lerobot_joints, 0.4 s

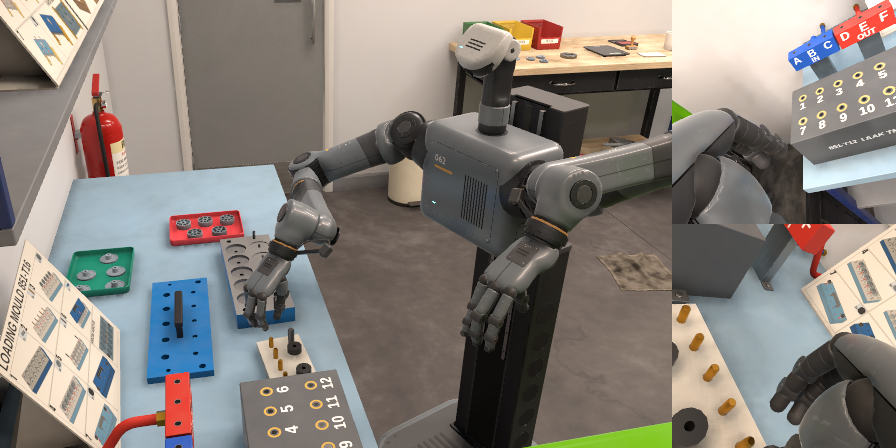R joints 43 51 -55 118 35 -71 55, 571 -83 93, 0 -1 -100, 96 28 0, 28, tips 16 25 123, 25 69 125, 6 69 124, -13 40 67. L joints 62 142 -51 138 112 -49 28, 424 405 330, -1 0 -100, -100 -7 1, 96, tips 17 13 122, 29 -106 123, 6 -107 125, -18 -107 121. Torso joints 641. Base. Camera 1100 964 928, -49 -74 -46, -83 55 1
{"right_j1.pos": 43.1, "right_j2.pos": 51.4, "right_j3.pos": -54.8, "right_j4.pos": 117.9, "right_j5.pos": 34.5, "right_j6.pos": -71.3, "right_j7.pos": 54.8, "right_grip.pos": 29, "right_thumb_x.pos": 16.4, "right_thumb_y.pos": 24.7, "right_thumb_z.pos": 123.3, "right_index_x.pos": 25.5, "right_index_y.pos": 68.7, "right_index_z.pos": 124.7, "right_middle_x.pos": 5.6, "right_middle_y.pos": 68.8, "right_middle_z.pos": 124.5, "right_ring_x.pos": -13.1, "right_ring_y.pos": 40.2, "right_ring_z.pos": 66.7, "left_j1.pos": 61.6, "left_j2.pos": 142.1, "left_j3.pos": -50.9, "left_j4.pos": 137.9, "left_j5.pos": 111.8, "left_j6.pos": -49.3, "left_j7.pos": 27.9, "left_grip.pos": 100, "left_thumb_x.pos": 16.9, "left_thumb_y.pos": 12.7, "left_thumb_z.pos": 122.0, "left_index_x.pos": 29.1, "left_index_y.pos": -106.0, "left_index_z.pos": 123.5, "left_middle_x.pos": 5.6, "left_middle_y.pos": -106.9, "left_middle_z.pos": 124.6, "left_ring_x.pos": -18.0, "left_ring_y.pos": -107.0, "left_ring_z.pos": 121.0, "t1.pos": 641.1, "forward.pos": 0.0, "left.pos": 0.0, "turn_left.pos": 0.0}

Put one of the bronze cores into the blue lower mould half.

{"right_j1.pos": 42.0, "right_j2.pos": 49.3, "right_j3.pos": -56.6, "right_j4.pos": 115.6, "right_j5.pos": 31.4, "right_j6.pos": -69.5, "right_j7.pos": 55.4, "right_grip.pos": 29, "right_thumb_x.pos": 16.3, "right_thumb_y.pos": 24.6, "right_thumb_z.pos": 123.4, "right_index_x.pos": 25.4, "right_index_y.pos": 68.9, "right_index_z.pos": 124.7, "right_middle_x.pos": 5.6, "right_middle_y.pos": 68.9, "right_middle_z.pos": 124.5, "right_ring_x.pos": -13.2, "right_ring_y.pos": 40.2, "right_ring_z.pos": 66.0, "left_j1.pos": 61.6, "left_j2.pos": 142.0, "left_j3.pos": -50.8, "left_j4.pos": 137.8, "left_j5.pos": 111.8, "left_j6.pos": -49.4, "left_j7.pos": 27.9, "left_grip.pos": 100, "left_thumb_x.pos": 16.9, "left_thumb_y.pos": 12.7, "left_thumb_z.pos": 122.0, "left_index_x.pos": 29.1, "left_index_y.pos": -106.0, "left_index_z.pos": 123.5, "left_middle_x.pos": 5.6, "left_middle_y.pos": -106.9, "left_middle_z.pos": 124.6, "left_ring_x.pos": -18.0, "left_ring_y.pos": -107.0, "left_ring_z.pos": 121.0, "t1.pos": 641.2, "forward.pos": 0.0, "left.pos": 0.0, "turn_left.pos": 0.0}
